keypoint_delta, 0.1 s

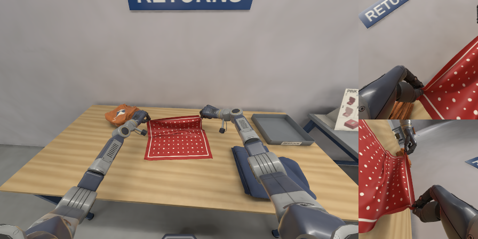R 163 523 652, -21 75 63, -88 -43 21, 0, tips 17 42 124, 25 49 125, 6 47 126, -10 43 56, -22 42 51. L -211 523 622, 20 75 63, -23 66 -71, 0, tips 15 -42 124, 24 -48 125, 6 -46 125, -10 -43 56, -22 -42 51. Base. Head 0 40. Camera 1465, 0 65 76, 100 0 0

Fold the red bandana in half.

R500521498504501499496498500t504539476i492479489m497480485r500500500l500500500 L499522496500498504499498504t505461476i492520490m497519487r499500500l501501500 B500500500
